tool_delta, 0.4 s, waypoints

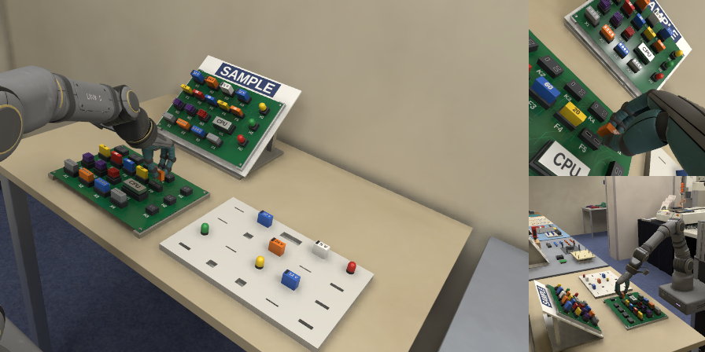R -156 533 831, 1 100 0, 62 -1 79, 4, tips 13 33 105, 19 49 105, 6 49 105. Base. Camera 581, 7 52 85, 99 -14 0

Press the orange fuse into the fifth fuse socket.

R509500508500501501496t502519492i499491496m499491495 B500500500
